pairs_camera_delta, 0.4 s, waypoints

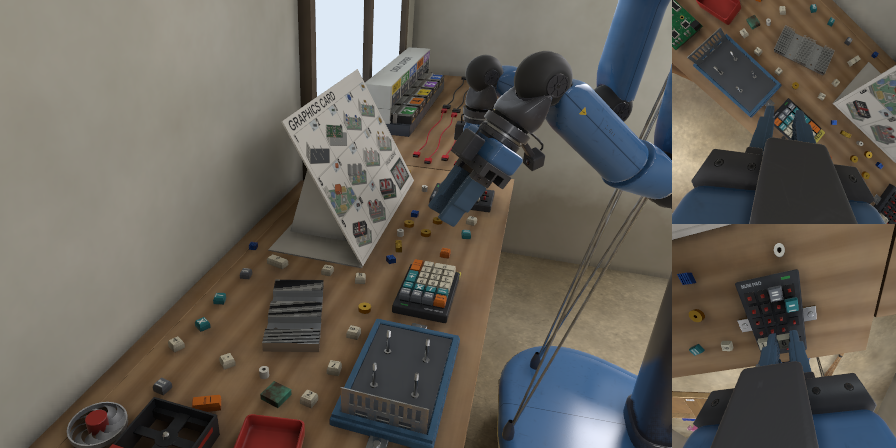R 306 -114 1285, 0 89 46, 33 -44 84, 17. L 161 -21 840, -55 79 27, -24 -45 86, 28. Base. Camera 564, 0 -88 -47

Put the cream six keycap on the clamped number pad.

R: position x=-1 y=+15 z=+9 rotation rx=+0.0 ry=+0.2 rz=-0.4 grip=-5 | L: position x=+0 y=+0 z=+0 | base forward=+0 left=+0 turn_left=+0.0
